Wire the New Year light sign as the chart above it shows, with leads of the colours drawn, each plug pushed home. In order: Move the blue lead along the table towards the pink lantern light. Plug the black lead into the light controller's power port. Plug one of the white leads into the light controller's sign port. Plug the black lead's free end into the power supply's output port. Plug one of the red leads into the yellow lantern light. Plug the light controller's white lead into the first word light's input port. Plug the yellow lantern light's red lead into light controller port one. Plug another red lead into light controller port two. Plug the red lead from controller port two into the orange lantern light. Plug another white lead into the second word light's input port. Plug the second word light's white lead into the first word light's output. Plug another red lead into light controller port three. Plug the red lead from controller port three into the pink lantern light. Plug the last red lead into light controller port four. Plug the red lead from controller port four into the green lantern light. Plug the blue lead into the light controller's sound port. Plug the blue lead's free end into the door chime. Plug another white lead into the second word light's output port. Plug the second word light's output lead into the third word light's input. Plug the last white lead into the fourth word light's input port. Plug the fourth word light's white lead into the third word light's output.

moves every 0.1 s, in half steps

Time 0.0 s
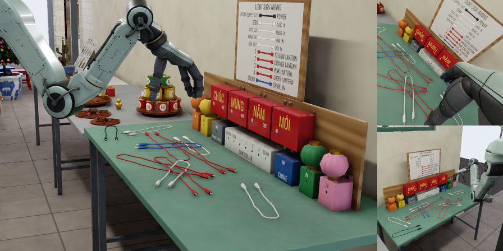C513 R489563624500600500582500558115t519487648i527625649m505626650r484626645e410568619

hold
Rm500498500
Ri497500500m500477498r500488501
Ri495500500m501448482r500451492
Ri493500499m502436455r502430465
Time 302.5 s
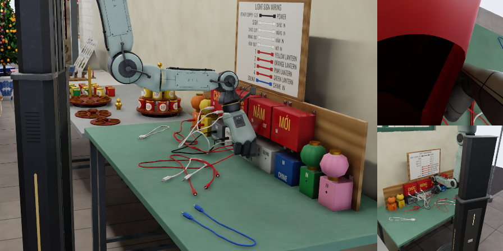C513 R550624678506589545534541415000t523544629i525566631m508555575r486552567e450547653

Rt503517490i503485490
Rt503519489i502482488
Rt504521488i504481487
Rt505522487i505480486
R504500501
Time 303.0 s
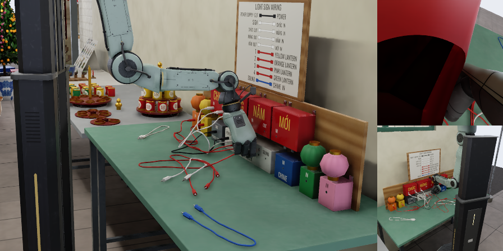C513 R550624678506589545534541415000t522544629i525566631m508554576r486552567e450547653

Rt504521487
R508498503
R511498504
R513498504
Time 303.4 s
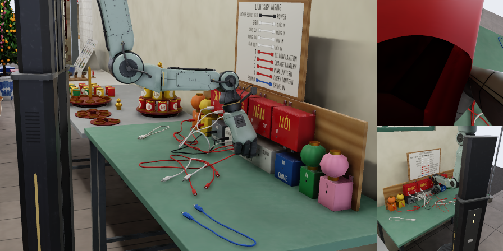C513 R550624678506589545534541415000t522544629i525566631m508554576r486552567e451547653

R515496506
R515494506
R517494506
R519498507
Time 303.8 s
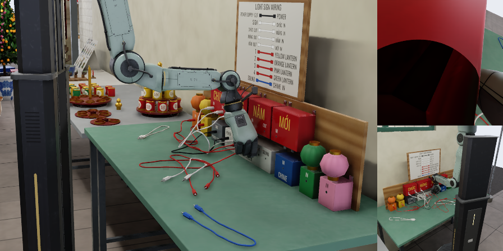C513 R551624678506589545534541415000t521544628i525566631m508554576r486552567e452547653

R520500509
R517496508
R513492504
hold
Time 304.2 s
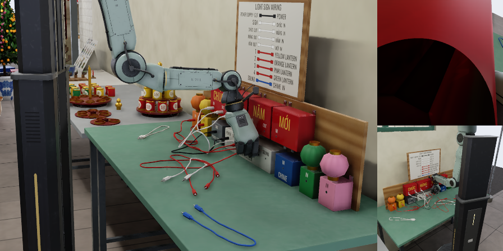C513 R552624679506589545534541415000t521544628i525566632m508554576r486552567e453547654

R513496504
hold
hold
R507498503
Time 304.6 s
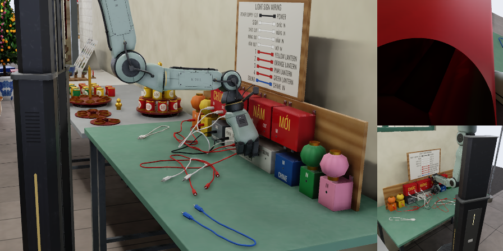C513 R552624679506589545534541415000t521544628i525566632m508554576r486552567e453547654

R502498500
R496500499
R492500497
R491500495t505520488i504481487
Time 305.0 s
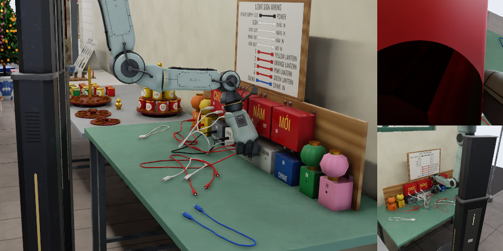C513 R552624679507589545534540415000t523544629i525566631m508554576r486552567e452547653

hold
Rt504521487i505480486
Ri504480486
Rt503517491i503484490
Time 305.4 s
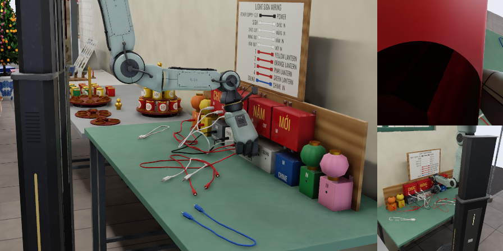C513 R552624678506589545535541415000t523544629i525566631m508554576r486552567e452547653

R495502497500500500500t501506497i501494497
Rt500499500i501500500
R496500499i500501500
Rt500499500
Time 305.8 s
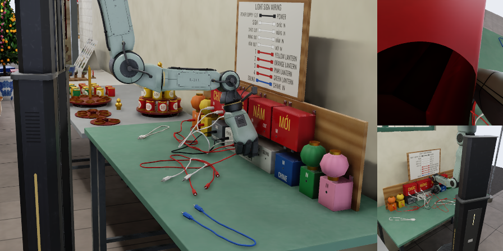C513 R551624678506589545535540415000t523543629i525567632m508554576r486552567e451547653

Rt500499500i500502500
R498500500t500496500i500504500
R492488497t500493500i499509499m500499504r500498503
R481476493t499493500i498509499m500499507r500499506
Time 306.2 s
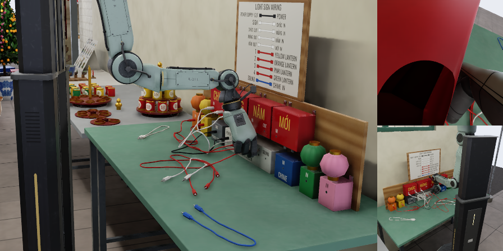C513 R550622678506589545534540415006t523538629i525573631m508553578r486551569e450547653

R474466490t499496500i499505499m500500507r500499506
R470462488t499500500m500500507r501499507
R476466489m500500507r501499505
R483476492r500498505
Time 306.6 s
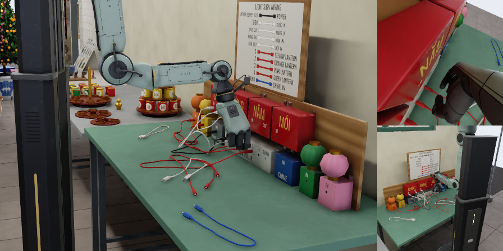C513 R544615675507589545535540415009t522536629i524576630m508553587r487550577e443548651

R492486497m500500503r500499503
R498496498r500499502
hold
hold
hold
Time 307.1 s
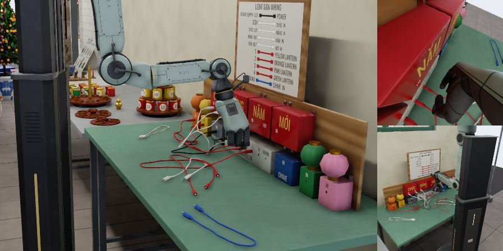C513 R543614675506589545535540415009t522536629i524576630m508553589r487548580e442548650

R519504489504508501500
R537510478507518503500
R542512472498536502500
R536514470488554500500
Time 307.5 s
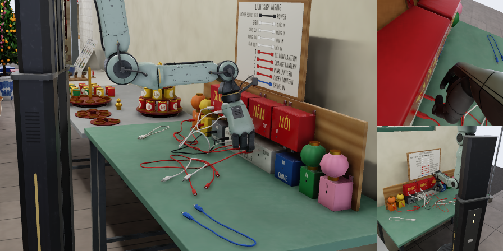C513 R550615671512588545521543412009t522536629i524576630m508553589r487548580e449548652

R520514473486562500500
R502514471488564500500
R485514466498566498500
R472516462505566495500
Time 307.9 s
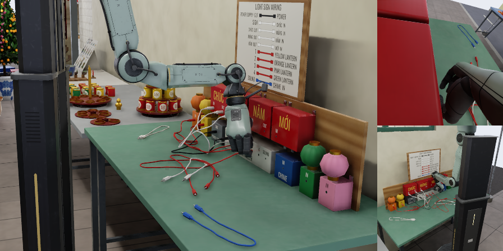C513 R552619664531591529476537410009t522536629i524576630m508553589r487548580e455547654

R453518458503564495500
R438516461496564499500
R427512472485560510500
R425512483475552524500
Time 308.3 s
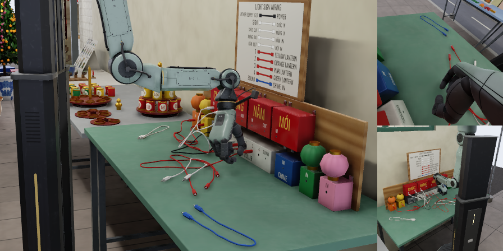C513 R539622654540591508437534430009t522536629i524576630m508553589r487548580e451547653

R434510491470544533500
R443508498471538539500
R453502497480524531500
R461502494489512520500
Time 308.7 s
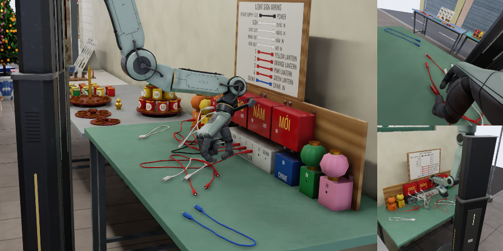C513 R525624652517597482415505447009t522536629i524576630m508553589r487548580e461545657

R475502496495506509500
hold
hold
R502500500
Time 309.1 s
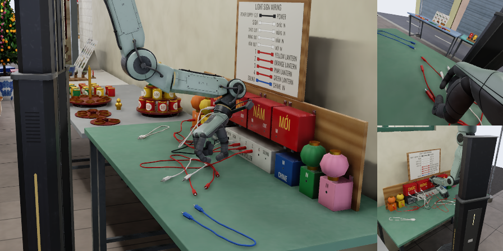C513 R522624651513597479414500449009t522536629i524576630m508553589r487548580e461545657

hold
hold
R498500500
hold
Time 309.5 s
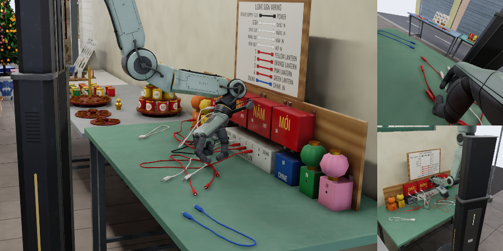C513 R522624651513597479414500449009t522536629i524576630m508553589r487548580e461545657

hold
hold
R502502498505498493500
R501504496510496484500
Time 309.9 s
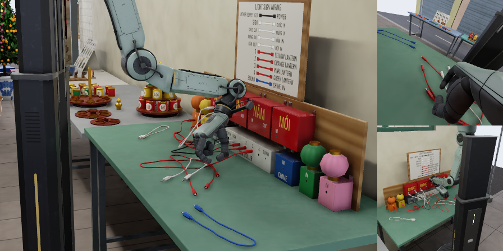C513 R522624651515597481414503449009t522536629i524576630m508553589r487548580e460546656

R499506496515496478500
R499506496518496471500
R501506494520494469500
R501508494520492469500
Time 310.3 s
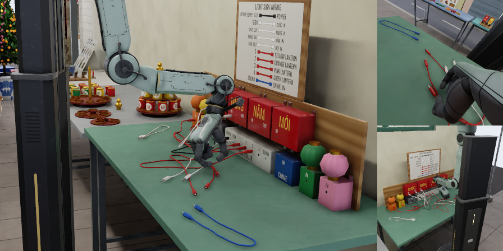C513 R523626651534594494419526448009t522536629i524576630m508553589r487548580e446548651

R503512493513488480500
R503514493505484491500
R504512497493486507500
R504510497481490523500
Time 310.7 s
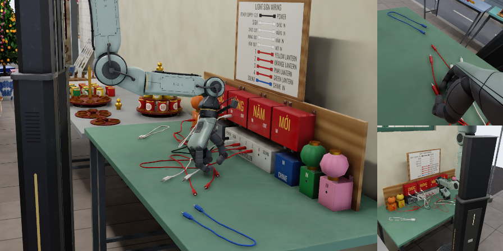C513 R524628650540592501426533441009t522536629i524576630m508553589r487548580e440548650

R506506499476492528500
R504506499476494528500
R502506500477496526500
R500508500483498521500
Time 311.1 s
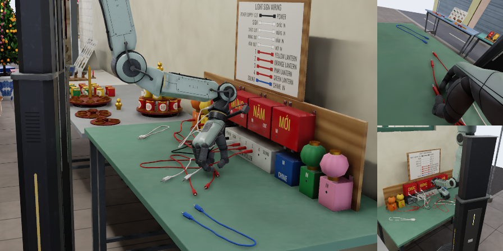C513 R524630649521597486425507434009t522536629i524576630m508553589r487548580e455547655

R500516500490498512500
R504520499
R510514499
R518504499
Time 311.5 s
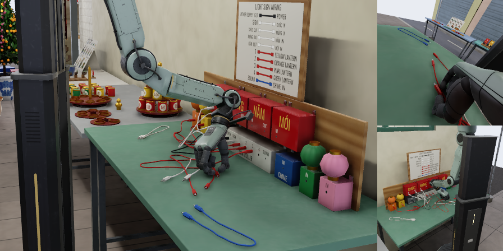C513 R525634648517597482426500433009t522536629i524576630m508553589r487548580e461545657

R522500501
R523500503i499500500
R512504502
R502506500
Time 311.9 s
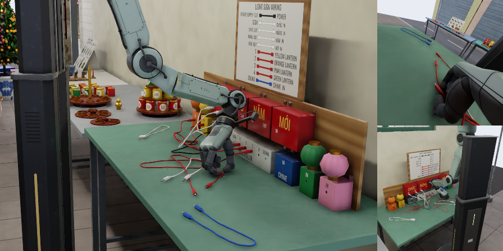C513 R529634649516597482426500433009t522536629i524576630m508553589r487548580e465544658

R498504500i500500501
hold
hold
hold
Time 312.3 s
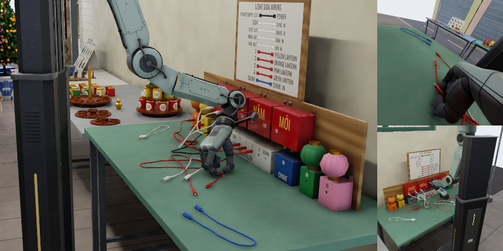C513 R529634649517597482426500433009t522536629i524576630m508553589r487548580e465544658

Rt500503500i500498501
R498504502t500504500i500496501
Rt500504500
Ri500502501
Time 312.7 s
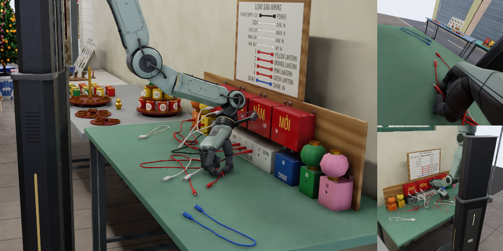C513 R528634649516597482426500433004t522540629i524573630m508553589r487548580e465544658

Rt500502500
Rt500502500
Rt500503500i499502501
R500502500t500504500
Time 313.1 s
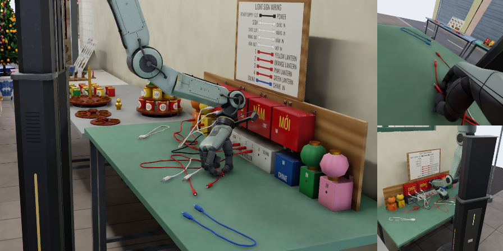C513 R529634649517597482426500433002t522542629i524574629m508553589r487548580e465544659

hold
Rt500500499
Rt501506496i501494498m500500499r500500499
Rt502514492i503487494m500500496r500500496
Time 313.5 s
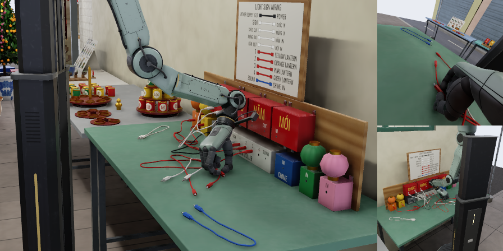C513 R529634649517597482426500433000t522544629i524574629m508553589r487548580e465544659

Rt503519489i504481491
Rt502517490m500500496r500500496
Rt502514493i500486493m500500496r500500497
Rt501511495i495491496m500500496r500500497
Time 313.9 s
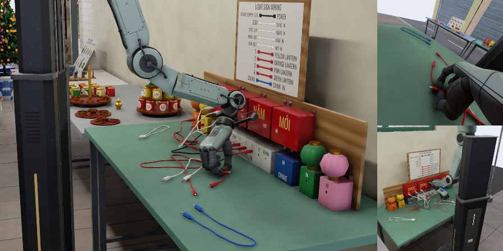C513 R529634649517597482426500433000t522548627i531570629m508553584r487548574e465544659

Rt502507497i495494498m500500496r500501497
Rt503509496i499491496m500500496r500501497
Rt503511494i501489494r500501497
Rt503514493i502487493m500500497r500501497
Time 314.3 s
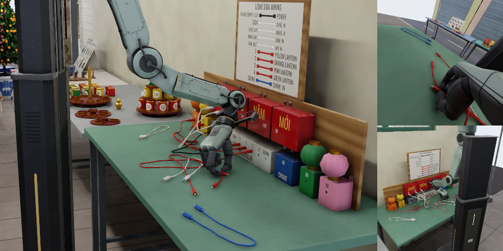C513 R529634649517597482426500433000t521548627i525571630m508553579r487550571e465544659

Rt503516492i502485492m500501497r500501497
Rt504517490i503483490r500501498
Rt505519488i504481489r500502499
hold
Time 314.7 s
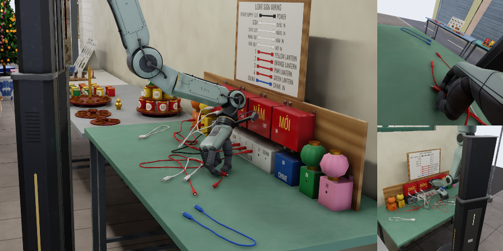C513 R529634649517597482426500433000t521548627i524571630m508554576r487551568e465544659

hold
hold
hold
R498492500
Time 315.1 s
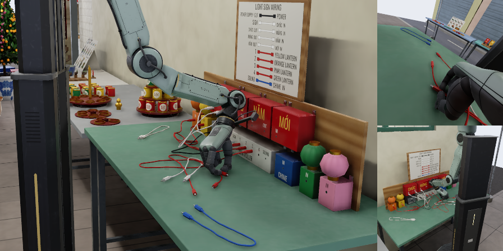C513 R529634649517597482426500433000t521548627i524571630m508554576r487552568e465544659

R498480500
R500474500
R500476500
R500486500
